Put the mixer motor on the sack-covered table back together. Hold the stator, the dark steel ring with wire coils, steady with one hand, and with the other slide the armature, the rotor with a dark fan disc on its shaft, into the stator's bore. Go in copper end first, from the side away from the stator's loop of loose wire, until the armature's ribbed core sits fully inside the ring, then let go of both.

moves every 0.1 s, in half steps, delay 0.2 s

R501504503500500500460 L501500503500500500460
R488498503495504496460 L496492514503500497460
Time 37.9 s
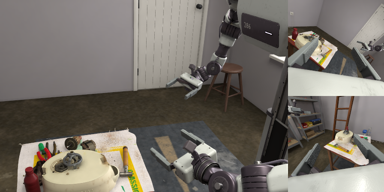C526 R542635543433511426426478564104e609564578 L522618417447507585582477553104e609573342

R471490502489512491460 L488476527509498491460
R443478501480524482462 L475460546515496482460
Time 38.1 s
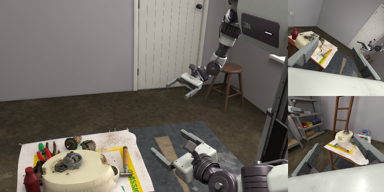C526 R542635543433511426426478564100e609564579 L522618417447507585582476553099e609572342

R419470499474534475500 L467448558520494476460
R402462498467540470500 L464442565523494473460
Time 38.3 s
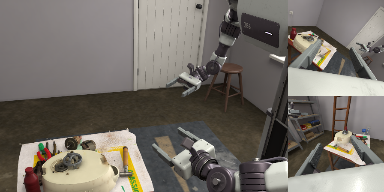C526 R539633543430510429428483568083e609563579 L520615420447506585580472552082e609573342

R395460499464542468500 L463438567523494473460
R393458500463546466500 L462438569523494473463
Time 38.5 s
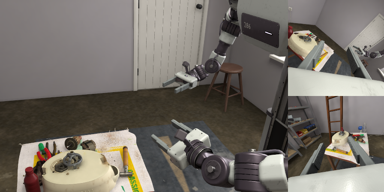C526 R531630543423511437436496577065e610561580 L517610425446505584577462552064e607574344

R395458499465546467500 L463438567523494473500
R398460498465544467500 L463438567523494473500
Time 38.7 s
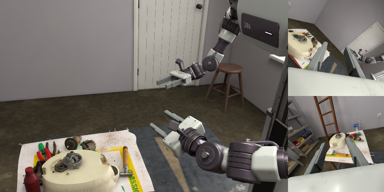C526 R520626542416512447448512584058e610560581 L513604432445503583572451549046e606577346

R395460499465544467500 L461438566523494473500
R398462498465544467500 L461440566523494473500
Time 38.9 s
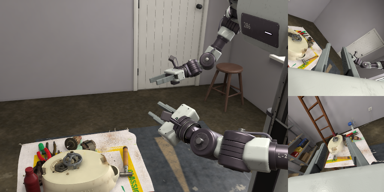C526 R510622542411516458463527589058e610558582 L509599438443502582566441547028e603579349

R400462499465544467500 L463440567523492473500
R401462497463546466500 L463438567524492471500
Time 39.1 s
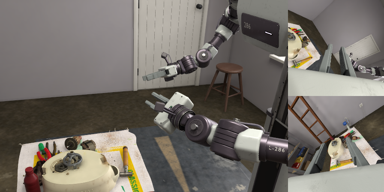C526 R500618541408522469479540589058e608559582 L506593444442501581559432543022e600581353

R402462498463544466500 L463440567522494470500
R403464496463544466500 L461440566523494473500
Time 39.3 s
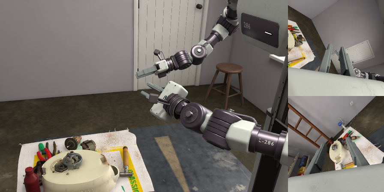C526 R491614541407529479497552585058e605560582 L502587450440500580552424539022e596584357

R406466495465544465500 L461440566523494473500
R411466493467542466500 L467444564522494475500
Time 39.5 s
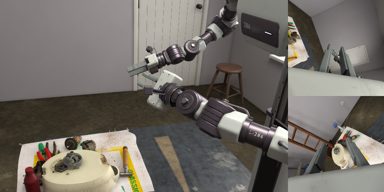C526 R481610540408537489515562577058e599562582 L498581456438500579543416533022e592586361

R417468493468540468500 L467446560520494476500
R424470494469538471500e363488487 L470450557519494478500
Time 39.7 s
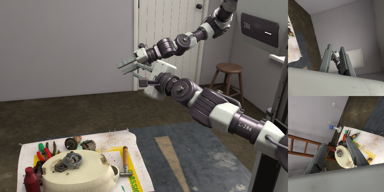C526 R472607539412547497533567566058e590564582 L494575462437499577535410527022e587587367

R429472497470536473500e357480477 L472452553519494478500
R433472498472534474500e350476463 L474456552518496480500
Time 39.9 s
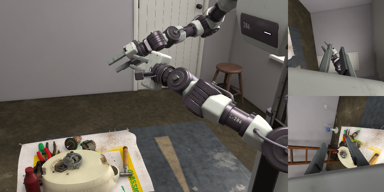C526 R464604538417555503548569554058e578563581 L491570467435499576528406522022e582588372

R433474498473534472500e345482441 L473456549518496480500
R432474496471534472500e344490417 L472454553518496480500
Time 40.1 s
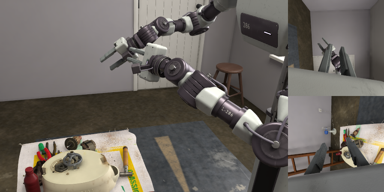C526 R457601537422562507559570541058e566561580 L488565472434499575520403516022e578589378

R427472491468536468500e342484398 L470452552519494478500
R422472487466538467500e346452400 L473458549515494481500
